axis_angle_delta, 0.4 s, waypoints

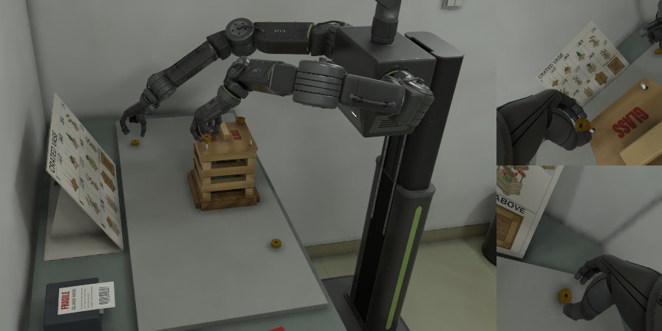R 694 -347 906, 1 0 -100, 86 -50 1, 42, tips 13 12 105, 20 67 105, 5 67 105, -8 34 55, -18 33 50. L 526 19 1078, 0 0 -100, -100 0 0, 19, tips 13 -23 104, 20 -54 105, 5 -56 105, -8 -35 47, -18 -35 43. Base. Camera 770 1274 1788, -24 -82 -53, -97 25 5

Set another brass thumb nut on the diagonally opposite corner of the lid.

right position: 0.0 0.0 0.0; gripper: 4.2; thumb: 0.0 0.0 0.0; index: 0.0 -0.1 0.0; ring: 0.0 0.0 -0.1; little: 0.0 0.0 -0.1
left position: -0.1 -0.1 -0.6; rotation: -0.99 0.05 0.09 0.1; gripper: 0.5; thumb: 0.1 -1.5 -0.4; index: -0.1 0.8 -0.2; middle: 0.0 0.8 -0.3; ring: 0.0 0.1 0.1; little: 0.0 0.0 0.0
base: 0.0 0.0 0.0
